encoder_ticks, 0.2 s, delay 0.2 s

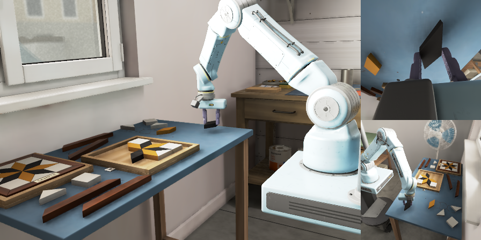R joints 6 43 -23 98 9 51 23, 563 -189 825, 0 0 -100, -96 -26 0, 38. Torso joints 441. Camera -136 1040 1146, 54 -81 -22, -84 -55 -4
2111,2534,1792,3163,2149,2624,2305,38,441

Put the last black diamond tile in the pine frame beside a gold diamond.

1965,2528,1728,3149,2171,2675,2529,34,441
